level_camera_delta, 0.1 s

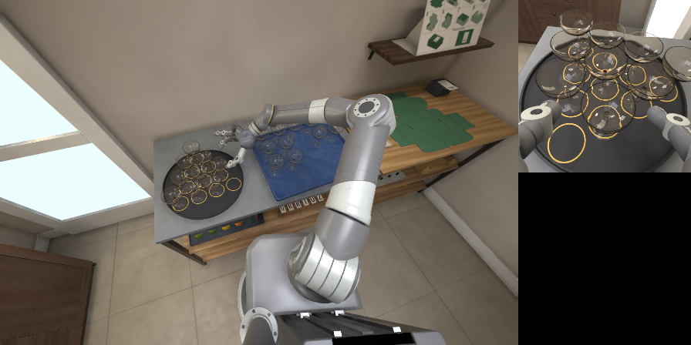R -157 694 553, -74 60 -29, -37 0 93, 100, tips 0 -62 176, 30 123 159, 0 61 178, -30 120 161. Camera 858, 0 84 55, 100 0 0

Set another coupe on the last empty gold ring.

R548486505502512494501t500499500i500502498m500500500r500505496
